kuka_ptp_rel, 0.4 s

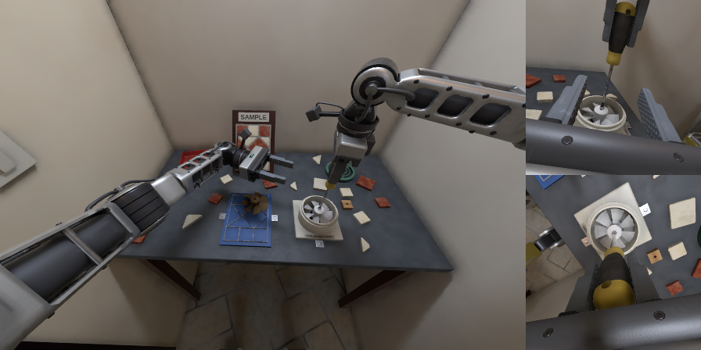R joints 91 46 -86 106 -87 92 -12, 432 -176 222, 1 3 -100, 95 -30 0, 33. L joints 57 5 -58 35 -41 89 -102, 481 -65 179, -40 -91 0, -91 40 0, 60. Torso joints 470. Base. Head 0 45. Camera 121 0 525, 71 0 -71, 0 -100 0

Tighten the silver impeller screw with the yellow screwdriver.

R: PTP_REL {A1 1.57, A2 0.13, A3 -1.55, A4 1.21, A5 -0.86, A6 -0.74, A7 46.83}
R: GRIP(22.9)
L: PTP_REL {A1 0.06, A2 0.20, A3 0.04, A4 0.51, A5 0.06, A6 -0.18, A7 0.38}
SET_torso({t1 -2.3})
